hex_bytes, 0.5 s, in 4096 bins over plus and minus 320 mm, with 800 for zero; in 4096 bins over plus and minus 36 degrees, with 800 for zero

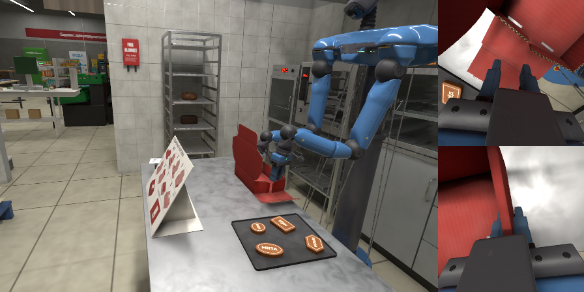R 193 577 1396, -44 89 -14, -30 0 95, 13. L 286 492 1104, -16 99 1, 75 12 66, 32. Base. Camera 1398, 1 30 95, 100 -4 0

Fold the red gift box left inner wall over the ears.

8018017FE800800800FF870378F8229728D63ADE91800800800
